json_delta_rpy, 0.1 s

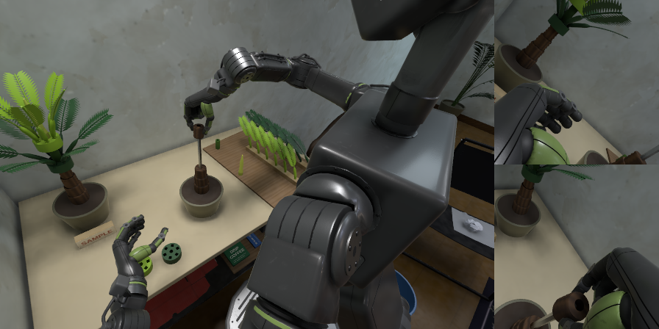R 469 6 351, -2 7 -100, 96 27 0, 14, tips 15 28 124, 15 67 125, 7 45 63, -10 42 56, -22 42 51. L 395 254 207, 25 -97 -8, -97 -24 -2, 58, tips 15 -11 124, 21 -83 126, 4 -83 125, -13 -84 122, -28 -85 109. Base. Camera 28 416 745, 40 -64 -66, -80 -60 9

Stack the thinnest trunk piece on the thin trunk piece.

{"right": {"position": {"x": 0.0, "y": 0.0, "z": -7.2}, "rotation": {"roll": 3.5, "pitch": 0.8, "yaw": 0.0}, "grip": 0.00}}
